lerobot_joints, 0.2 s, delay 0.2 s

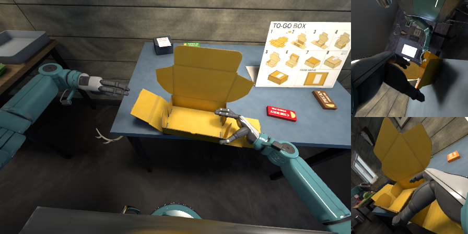R joints 6 35 -16 97 127 -37 -17, 452 -144 870, -2 99 -15, 99 3 12, 96, tips 15 -19 119, 21 102 125, 12 115 121. L joints 53 44 -34 58 133 -90 -118, 533 255 934, 28 -69 -67, 36 72 -59, 92, tips 15 7 125, 21 -101 125, 4 -100 126. Torso joints 280. Base. Head 4 54. Camera 151 6 1325, 59 4 -81, 7 -100 0
{"right_j1.pos": 5.6, "right_j2.pos": 35.1, "right_j3.pos": -15.9, "right_j4.pos": 96.8, "right_j5.pos": 126.5, "right_j6.pos": -37.4, "right_j7.pos": -17.1, "right_grip.pos": 100, "right_thumb_x.pos": 14.8, "right_thumb_y.pos": -19.3, "right_thumb_z.pos": 118.8, "right_index_x.pos": 20.8, "right_index_y.pos": 102.0, "right_index_z.pos": 125.5, "right_middle_x.pos": 11.9, "right_middle_y.pos": 115.0, "right_middle_z.pos": 120.6, "left_j1.pos": 53.2, "left_j2.pos": 43.5, "left_j3.pos": -34.5, "left_j4.pos": 58.4, "left_j5.pos": 132.8, "left_j6.pos": -89.9, "left_j7.pos": -118.0, "left_grip.pos": 96, "left_thumb_x.pos": 14.7, "left_thumb_y.pos": 6.8, "left_thumb_z.pos": 124.5, "left_index_x.pos": 21.4, "left_index_y.pos": -100.7, "left_index_z.pos": 125.5, "left_middle_x.pos": 4.2, "left_middle_y.pos": -99.7, "left_middle_z.pos": 125.6, "t1.pos": 279.5, "forward.pos": 0.0, "left.pos": 0.0, "turn_left.pos": 0.0, "pan.pos": 4.0, "tilt.pos": 54.0}

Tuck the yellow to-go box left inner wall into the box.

{"right_j1.pos": 6.1, "right_j2.pos": 35.2, "right_j3.pos": -16.7, "right_j4.pos": 95.5, "right_j5.pos": 126.8, "right_j6.pos": -37.5, "right_j7.pos": -15.4, "right_grip.pos": 100, "right_thumb_x.pos": 15.2, "right_thumb_y.pos": -18.1, "right_thumb_z.pos": 119.2, "right_index_x.pos": 20.8, "right_index_y.pos": 102.8, "right_index_z.pos": 125.6, "right_middle_x.pos": 4.4, "right_middle_y.pos": 113.8, "right_middle_z.pos": 121.5, "left_j1.pos": 52.5, "left_j2.pos": 48.3, "left_j3.pos": -39.5, "left_j4.pos": 87.9, "left_j5.pos": 124.1, "left_j6.pos": -68.9, "left_j7.pos": -95.0, "left_grip.pos": 96, "left_thumb_x.pos": 14.8, "left_thumb_y.pos": 6.8, "left_thumb_z.pos": 124.6, "left_index_x.pos": 21.3, "left_index_y.pos": -100.8, "left_index_z.pos": 125.5, "left_middle_x.pos": 4.2, "left_middle_y.pos": -99.9, "left_middle_z.pos": 125.5, "t1.pos": 279.4, "forward.pos": 0.0, "left.pos": 0.0, "turn_left.pos": 0.0, "pan.pos": 4.1, "tilt.pos": 54.0}
